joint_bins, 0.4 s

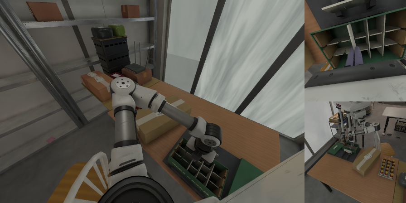R joints 0 105 98 139 86 73 -74, 359 -296 113, 0 0 -100, -89 -45 0, 2. Torso joints 619. Base. Head -21 41. Camera 249 -29 669, 70 -26 -66, -35 -94 0

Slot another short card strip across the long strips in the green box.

135 117 152 125 153 120 122 0 128 128 128 128 128 128
